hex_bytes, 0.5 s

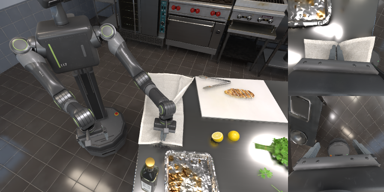R -260 763 394, 0 100 0, -94 0 -35, 110. L 94 811 434, -5 97 -23, -98 0 19, 2. Camera 834, -1 73 68, 100 1 0

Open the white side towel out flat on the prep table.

8008008008008008000008A759D4ED9D58F3757FC0
